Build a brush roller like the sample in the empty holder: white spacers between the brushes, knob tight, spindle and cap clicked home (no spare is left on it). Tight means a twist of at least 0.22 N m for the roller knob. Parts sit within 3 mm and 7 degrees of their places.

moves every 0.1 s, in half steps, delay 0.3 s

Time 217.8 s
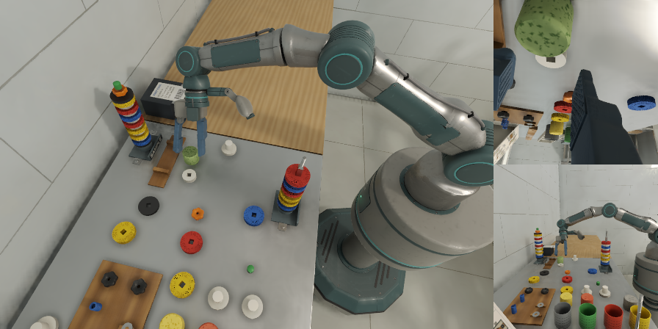C556 R469661365502581442599489488056e554579374

R493540450
R494544454
R494540466
R496532480
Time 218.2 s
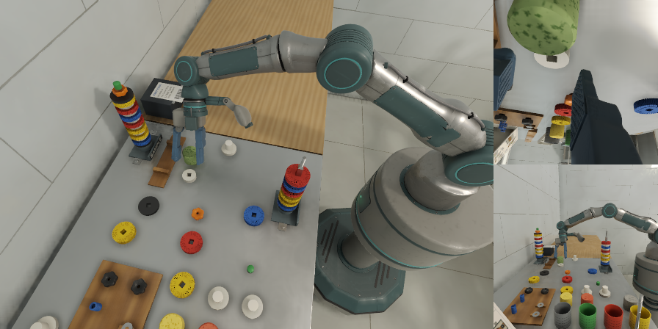C556 R467667357502581442599489489056e552580370

R496520491
R497510497
hold
hold
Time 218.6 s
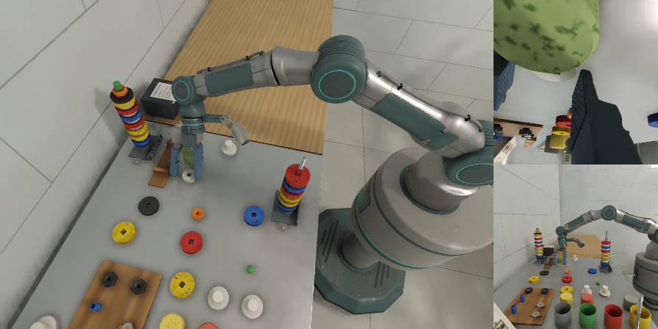C556 R466674352502581442599489489056e550584368

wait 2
R504496501
R504486501
R502472502
R503456503
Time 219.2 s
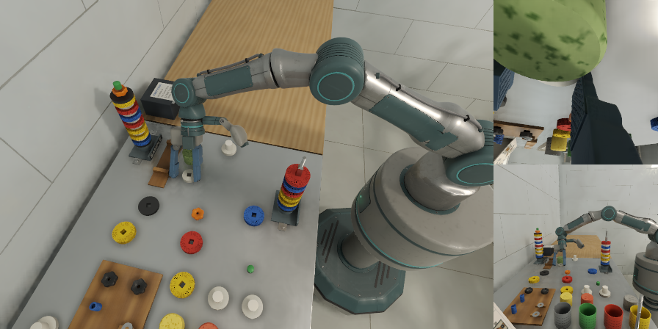C556 R465675352502581442599489488056e549584368

R504446509
R509444529
R511450547
R515462556502500502500
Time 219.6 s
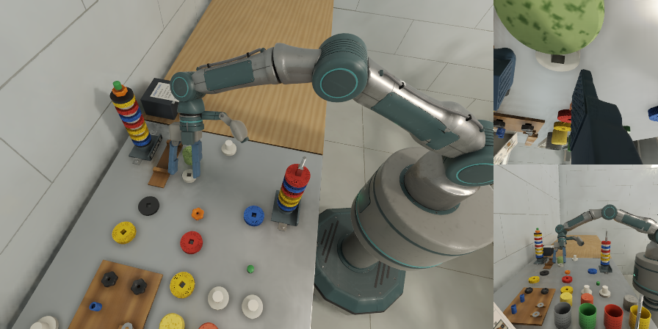C556 R465669353502581442599489488056e550582368

R513470550505498503500
R514482534500500502500
R512496518496502499500
R507508507
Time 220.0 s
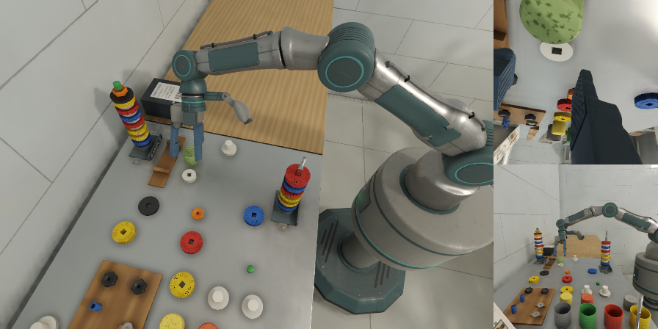C556 R468659363501582443599490489056e554577372

R503512497498500498500
R503510495
R503502497
hold
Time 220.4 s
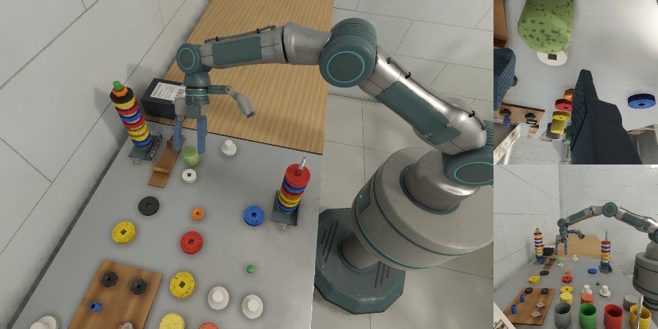C556 R469660365502581441599489488056e554578374

hold
R499506488
R498516474
R496530456
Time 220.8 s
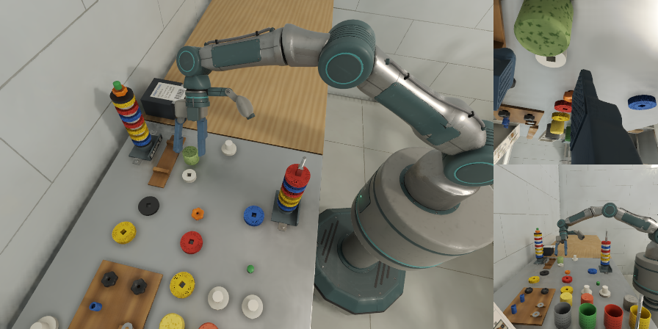C556 R469661365502581441599489488056e554579374

R495538450
R492542455
R492540467
R494532481
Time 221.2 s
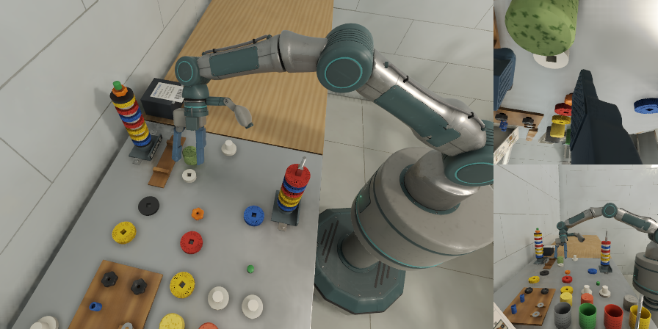C556 R467667357502581441599489488056e552580370

R496520491
R500510498500500500500
hold
hold
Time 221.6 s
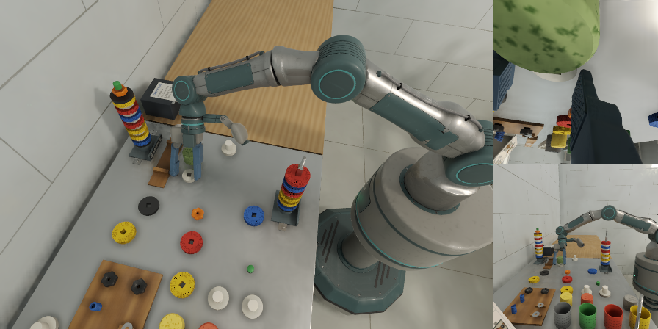C556 R465674352502581441599489488056e550584368

R502498500500500500470
hold
hold
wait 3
R504494501
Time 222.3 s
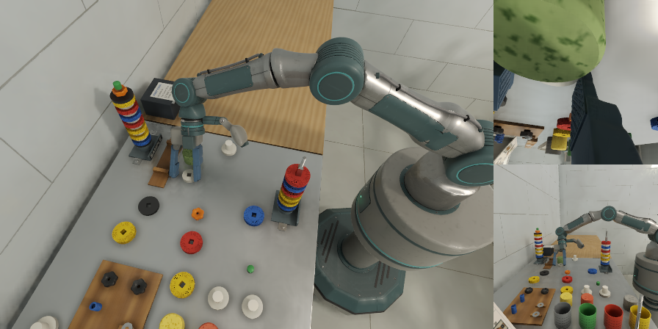C556 R465675352502581441599489488053e549585368

R504482501
R504466499
R513444495501496498500
R528424489501492494500
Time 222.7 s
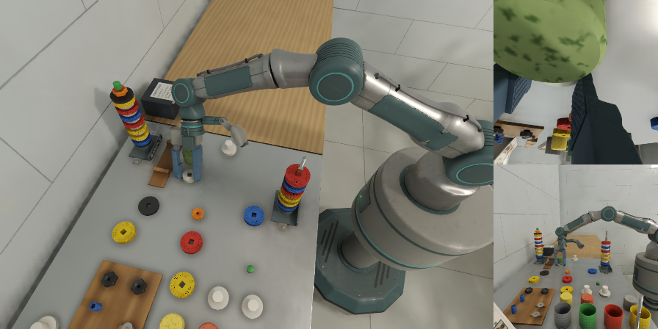C556 R465674352502581441599489488040e550584368

R553406482502484489500
R578398474503478485500
R594394470505470485500
R601394472504464487500
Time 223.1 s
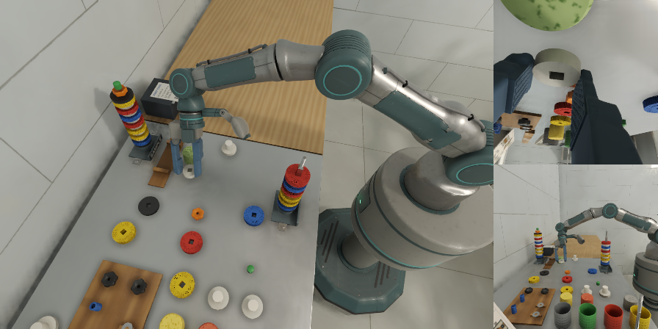C556 R469662351507581442599486492040e553575366

R603398476501458494500
R606400479500452498500
R607400479496444506500
R608400479491436509500
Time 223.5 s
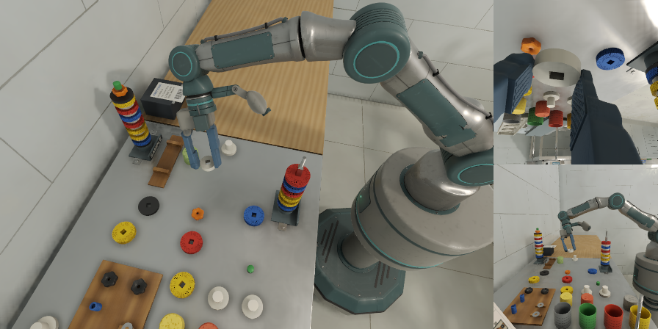C556 R488640345526582448597478513040e563559360

R608404477490430510500
R607410478490428509500
R602418479493430505500
R592426484494438501500
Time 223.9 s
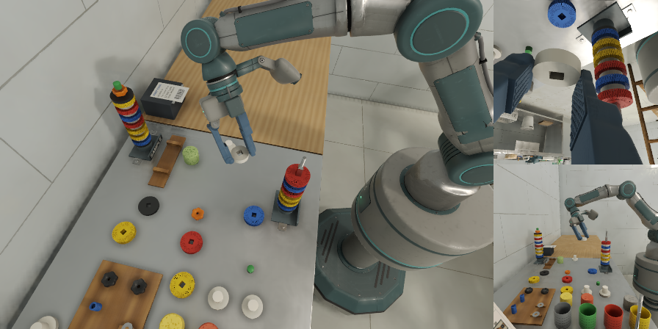C556 R507622341539582457587483547040e574546354

R576442489497448497500
R563458493499458496500
R543482496501470494500
R525498499501484497500
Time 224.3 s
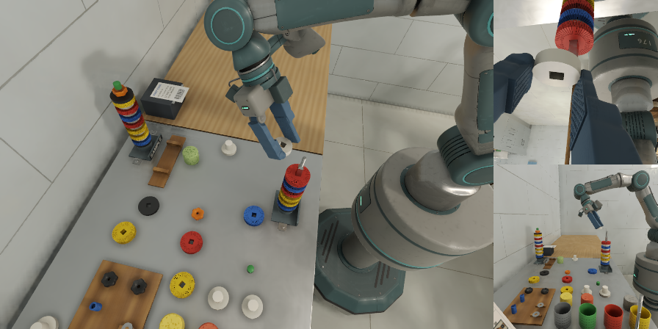C556 R530604336553582477551491585040e591534346

R512504501
R505500502500498500500
R504498500
hold
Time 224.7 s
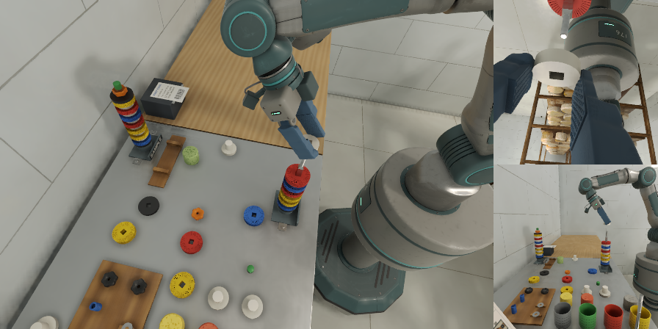C556 R537601335558581488534490593040e594532344

hold
hold
hold
R504498503
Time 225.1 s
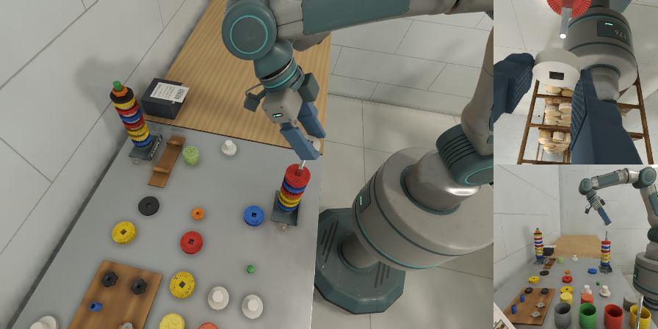C556 R537601335558581488534489594040e594532344

hold
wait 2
R504508500
R504522500
R503534501
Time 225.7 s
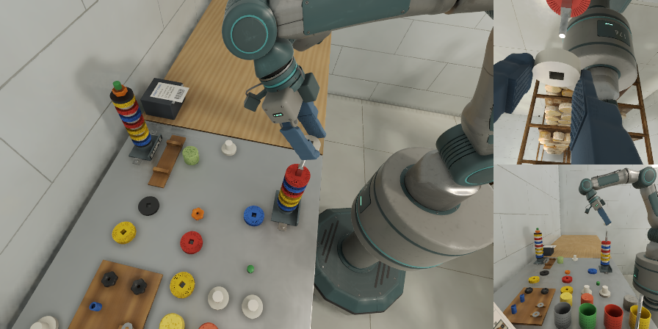C556 R538601335558581488534489594040e594532344

R503540501
R503540501
R503536501
R503534501
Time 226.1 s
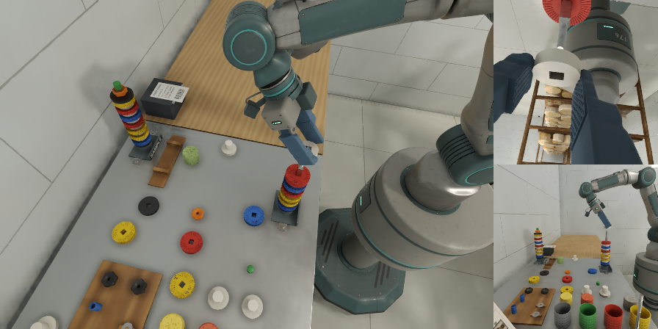C556 R538608335558580488534489594040e593533344

R503532501
R503528501
R503522501
R503518501
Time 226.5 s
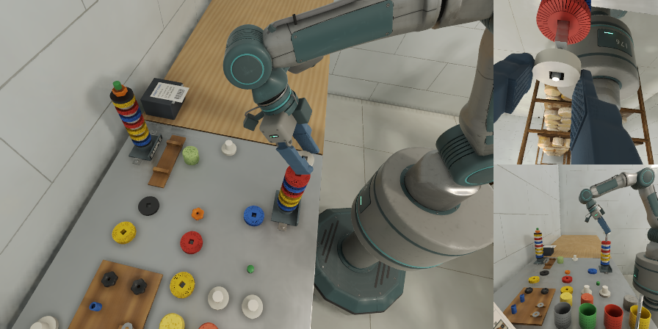C556 R538616335558580488534489594040e591534344

R503516501
R503520501
R503524501
R503524501
